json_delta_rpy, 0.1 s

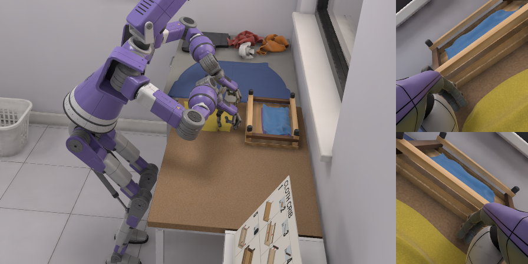R 482 1 21, -1 0 -100, 100 1 -1, 49, tips 15 15 124, 24 79 125, 7 79 125, -10 40 66. L 477 202 24, 0 0 -100, -100 -2 0, 47, tips 15 -16 124, 24 -78 125, 6 -78 125, -10 -40 66. Base. Camera 502 -1955 1209, -7 84 -53, 99 10 3

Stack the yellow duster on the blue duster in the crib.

{"right": {"position": {"x": -1.2, "y": 0.2, "z": 2.0}, "rotation": {"roll": 0.2, "pitch": -0.1, "yaw": 0.2}}, "left": {"position": {"x": -0.6, "y": -0.4, "z": -0.5}}}
